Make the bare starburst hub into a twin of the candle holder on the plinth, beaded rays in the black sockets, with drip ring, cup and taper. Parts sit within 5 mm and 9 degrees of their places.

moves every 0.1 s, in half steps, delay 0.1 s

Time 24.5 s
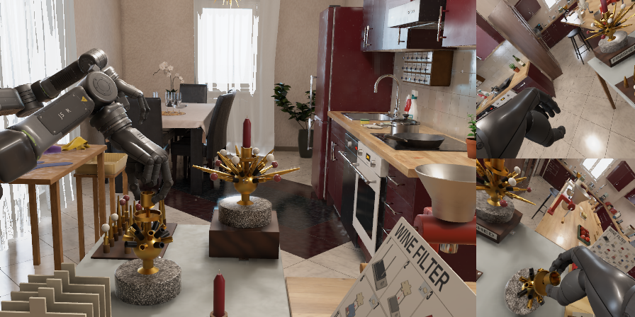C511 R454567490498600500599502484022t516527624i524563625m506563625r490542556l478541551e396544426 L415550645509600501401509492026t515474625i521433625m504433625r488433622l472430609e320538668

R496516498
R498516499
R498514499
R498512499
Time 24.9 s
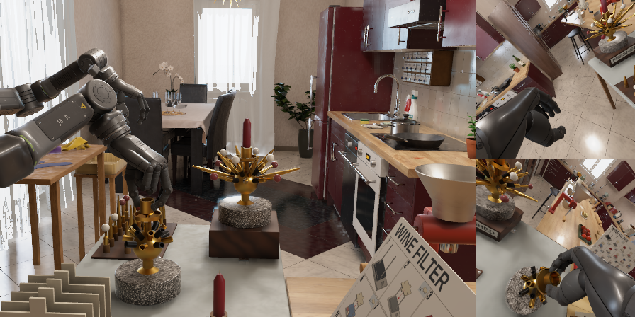C511 R453571490498600500599502484022t516527624i524563625m506563625r490542556l478541551e395545425 L415550645509600501401509492026t515474625i521433625m504433625r488433622l472430609e320538668

R498506499
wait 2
Rt500506499i499497499m500498499
R498498499500498500500t500499500i500499500m500499500
Ri500501500m500501500
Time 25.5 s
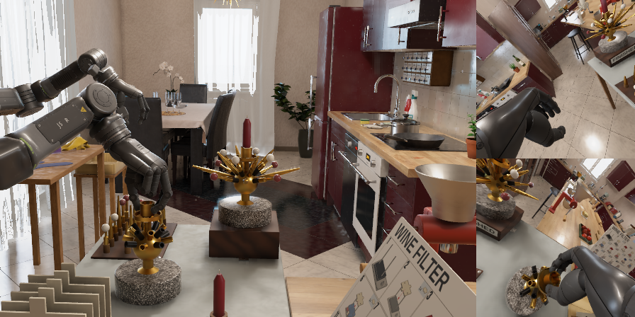C511 R453572490498600500599502484022t516526624i524563625m506563625r490542556l478541551e395546425 L415550645509600501401509492026t515474625i521433625m504433625r488433622l472430609e320538668

R499498497500500500500t500499500i500502500m500502500
Rt500498500i500503500m500503500
R498496499500502500500t500497500i500503500m500503500
R498484499t500495500i500506500m500506500r500500503l500499502
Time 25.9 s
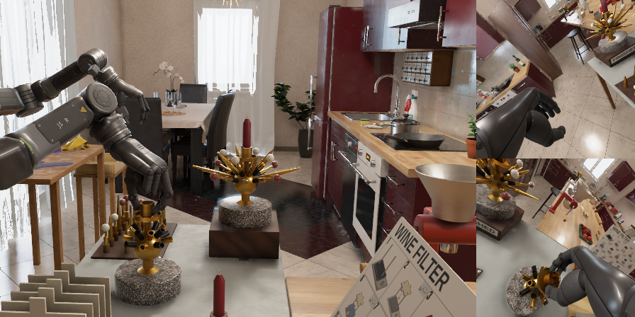C511 R453572489498600500599502485027t516524624i524565625m506566625r490542556l478541551e395546425 L415550645509600501401509492026t515474625i521433625m504433625r488433622l472430609e320538668

R497470501t500498500r500499504l501498505
R497458507r501497504l500499504
R493454516t500501500r500499505
R484462535r500499505l500500502
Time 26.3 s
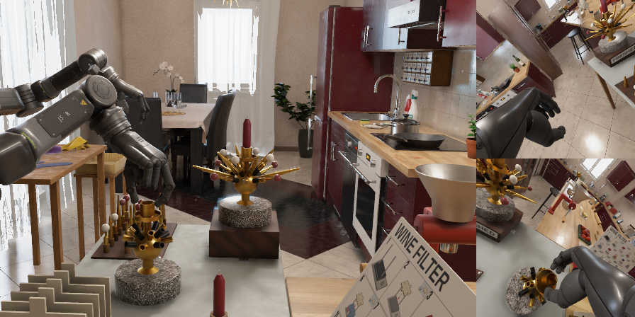C511 R453568490498600500599502484036t515521624i524571625m506571625r490541560l478540555e396544426 L415550645509600501401509492026t515474625i521433625m504433625r488433622l472430609e320538668

R475476555r500501503
R465496572497494503500r500500502l501500502e537496550
R459512580493486506500r500500502e535482549
R457522577490478508500l500500502e530470544
